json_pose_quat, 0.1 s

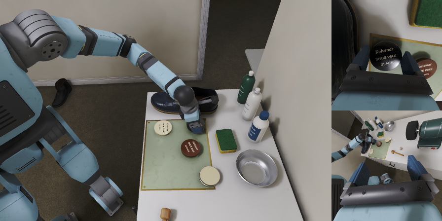R 564 -48 422, 13 88 -47, 89 -31 -34, 94. L 390 609 33, 24 21 -95, 69 -72 1, 77. Camera 718 160 781, -49 42 -77, 70 71 -6
{"right": {"position": [0.564, -0.048, 0.422], "rotation": [0.408, -0.745, -0.423, -0.317], "gripper": 0.094}, "left": {"position": [0.390, 0.609, 0.033], "rotation": [0.056, -0.915, -0.370, -0.152], "gripper": 0.077}}

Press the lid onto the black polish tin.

{"right": {"position": [0.564, -0.048, 0.421]}, "left": {"position": [0.390, 0.609, 0.032], "gripper": 0.088}}
